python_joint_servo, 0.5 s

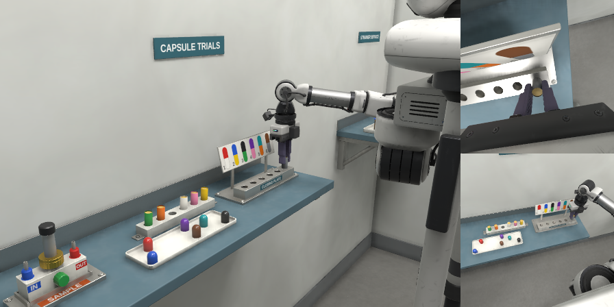R joints 78 96 -81 108 -81 98 -149, 668 -186 66, -2 0 -100, 2 -100 0, 19. Torso joints 618. Base. Camera -37 940 484, 61 -74 -29, -77 -64 0
arm.servo_j([1.356, 1.670, -1.406, 1.889, -1.414, 1.715, -2.607])
arm.gripper.move(0.019)
torso.move(0.618)
base.move(0.000, 0.000, 0.000)

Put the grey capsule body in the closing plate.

arm.servo_j([1.352, 1.663, -1.417, 1.886, -1.420, 1.710, -2.607])
arm.gripper.move(0.034)
